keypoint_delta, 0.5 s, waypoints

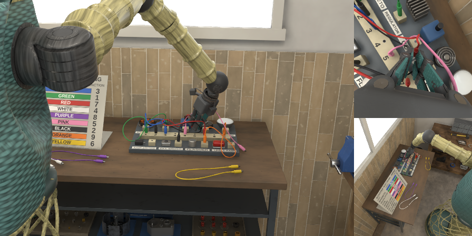R 88 702 1827, -32 88 36, 75 0 67, 11. Base. Camera 775, 1 35 94, 100 -2 0

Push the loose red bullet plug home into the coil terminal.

R489500510489483527473483513 B500500500
